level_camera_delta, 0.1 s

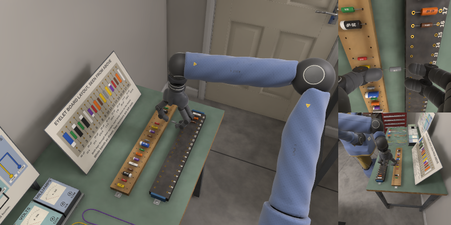R 11 1019 850, -8 98 -19, 87 -2 -50, 42, tips 0 -33 159, 15 33 160, -15 29 160. Base. Camera 1945, 0 75 67, 100 0 0

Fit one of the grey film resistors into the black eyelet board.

R534504469499500499485t500503499i500496499m500500500 B500500500
